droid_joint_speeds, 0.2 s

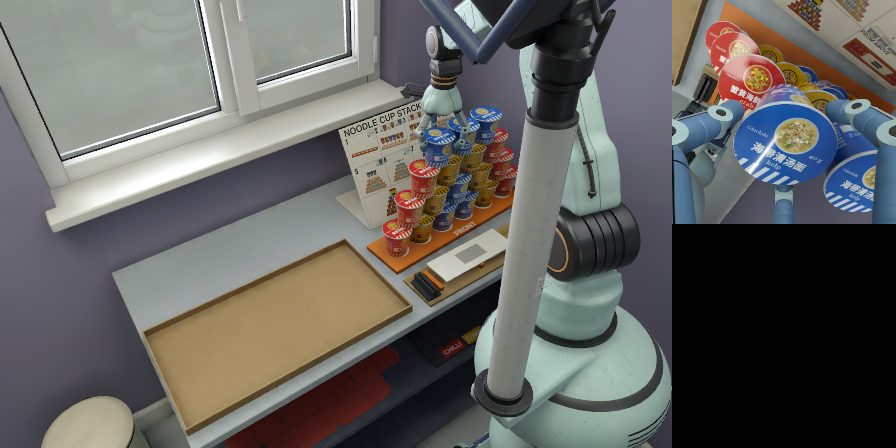R joints 17 27 95 1 54 71, 499 -150 312, 0 -1 -100, 4 -100 1, 77, tips 0 -46 146, 40 24 146, -41 23 147. Torso joints 322. Base. Camera -333 659 1014, 65 -39 -65, -55 -84 -4

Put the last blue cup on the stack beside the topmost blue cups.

[0.01, -0.12, -0.04, 0.00, 0.16, -0.03, 0.14, 0.000, -0.073, 0.000, 0.066, 0.038, 0.000, -0.068, 0.037, 0.000, 0.000, 0.000, 0.000, 0.00]
